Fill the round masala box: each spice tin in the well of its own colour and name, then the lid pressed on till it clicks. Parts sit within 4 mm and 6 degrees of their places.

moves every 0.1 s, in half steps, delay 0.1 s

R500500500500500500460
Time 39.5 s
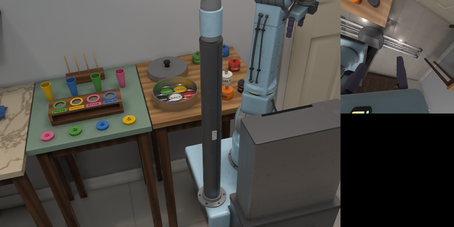C538 R608649555499599515567489574072e564584481

R494504502500502500460
R486512507500504500460
R469528514502508502467
R451546519504512506500
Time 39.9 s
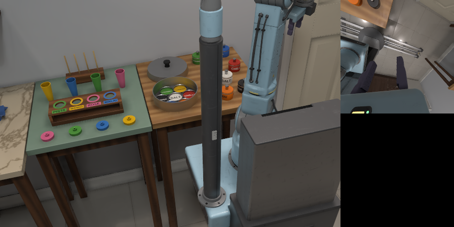C538 R606651556499599516569489572041e564584481

R440556522505518508500
R436564524505524508500
R436570526505528508500
R438572524507530510500
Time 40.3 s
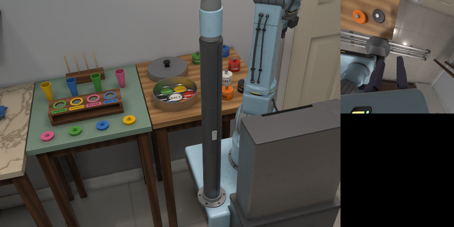C538 R593664561496598519579491560028e563584482

R445576521507530510500
R447580519507530510500
R451582519507528510500
R455586515505526510500
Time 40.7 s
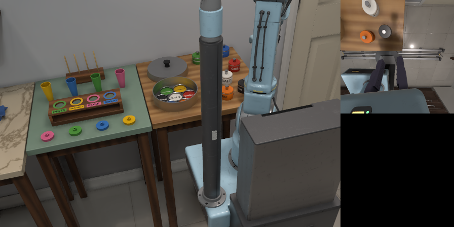C538 R581681566494596526591495540028e564585488

R461584514505522508500
R467582512506518506500
R478566507502512504500
R486546505
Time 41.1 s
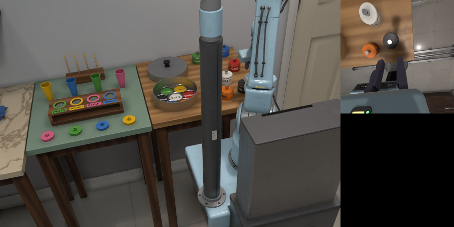C538 R573700568493595530597500525028e565588500

R494522504
R498508500
hold
hold
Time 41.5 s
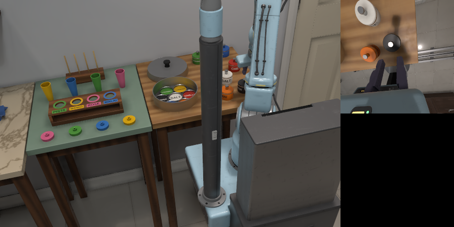C538 R572704569492595530597500524028e567590506

R500500502
R497508508502500500500
R493520512502498500500
R491534517
R490544523502496500500
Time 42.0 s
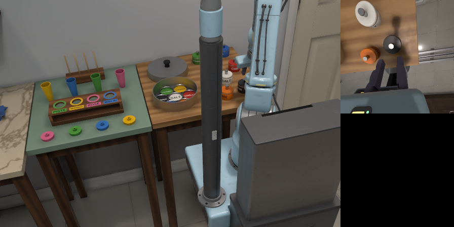C538 R571706570492595531597500525028e568591508

R493546522
R495540516
R491530509
R492522505
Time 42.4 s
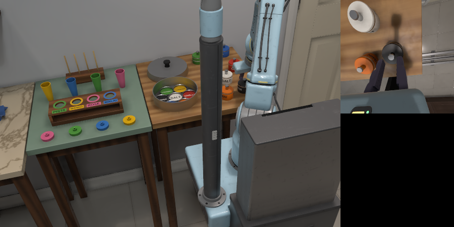C538 R569715575492595531596500526028e572596518

R494514502
R496510502
hold
hold
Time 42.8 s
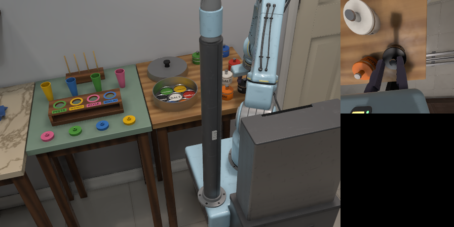C538 R568719575492595531596500526028e573599521

hold
R500500500500500500472
hold
hold
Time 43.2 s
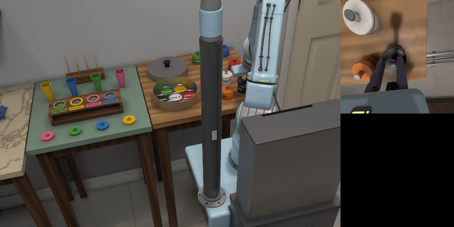C538 R568719576492595531596500526028e574599522

hold
hold
hold
R500490500
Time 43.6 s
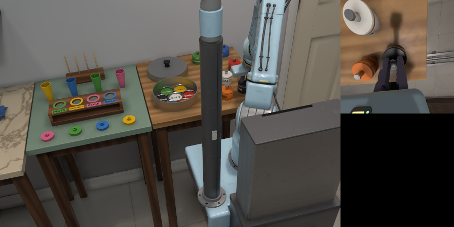C538 R568719576492595531596500526014e574599522

R498476500
R488452499
R470428498500498500500e445464444
R446422495500492500500
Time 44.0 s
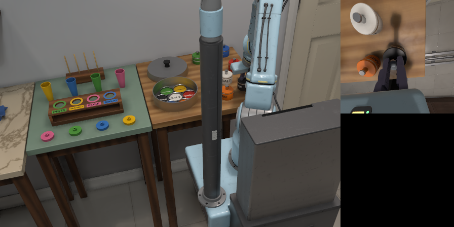C538 R567714576491595531596500526014e569596517

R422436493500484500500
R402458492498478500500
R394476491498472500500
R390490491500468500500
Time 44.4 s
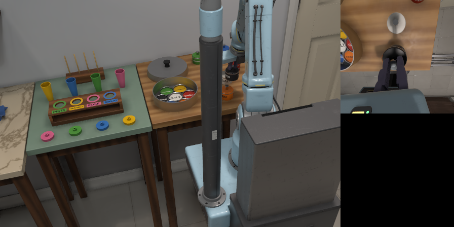C538 R551700574488595530593500537014e557589506

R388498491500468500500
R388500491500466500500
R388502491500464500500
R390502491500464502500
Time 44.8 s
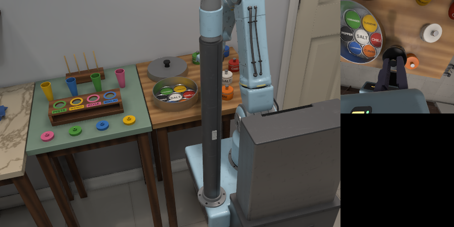C538 R526699571482595526581500559014e549590506

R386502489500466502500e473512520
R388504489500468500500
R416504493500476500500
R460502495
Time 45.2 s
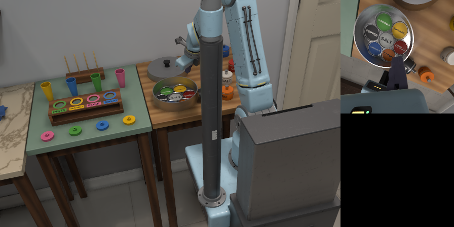C538 R502699569476595520563500577000e542592509

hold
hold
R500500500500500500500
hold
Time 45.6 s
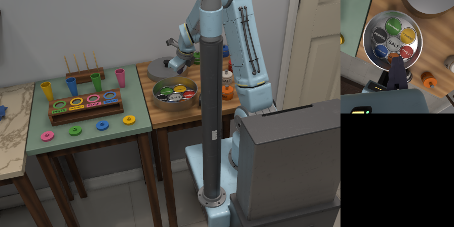C538 R497699568475595519560500580000e540593510

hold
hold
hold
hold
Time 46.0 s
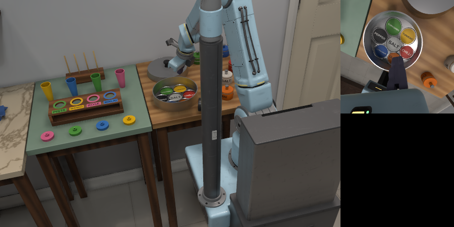C538 R496699568475595519560500580000e540593510

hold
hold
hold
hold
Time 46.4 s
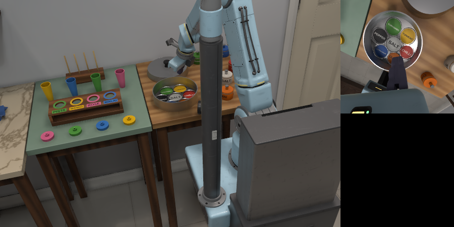C538 R496699568475595519560500580000e540593510

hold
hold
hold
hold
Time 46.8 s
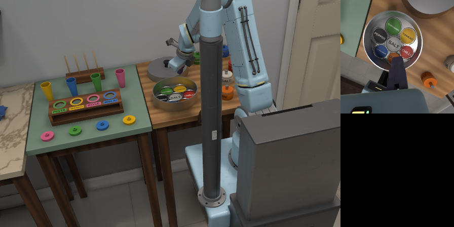C538 R496699568475595519560500580000e540593510

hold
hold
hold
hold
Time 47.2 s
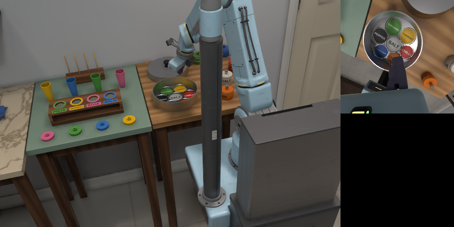C538 R496699568475595519560500580000e540593510

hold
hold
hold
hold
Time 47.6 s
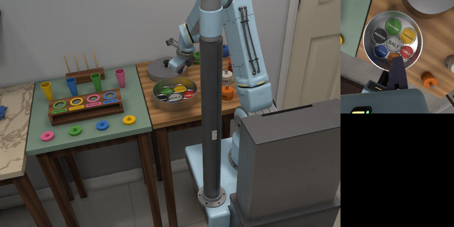C538 R496699568475595519560500580000e540593510

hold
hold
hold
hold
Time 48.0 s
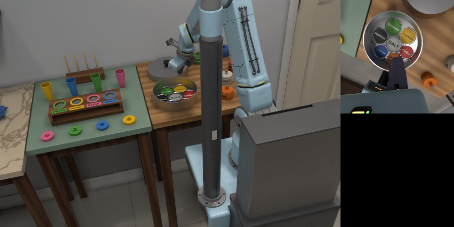C538 R496699568475595519560500580000e540593510

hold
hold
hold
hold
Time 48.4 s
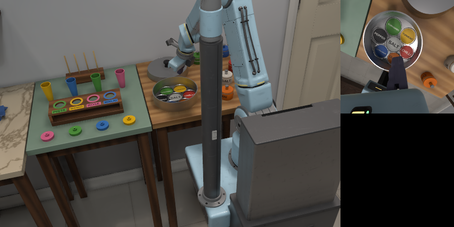C538 R496699568475595519560500580000e540593510

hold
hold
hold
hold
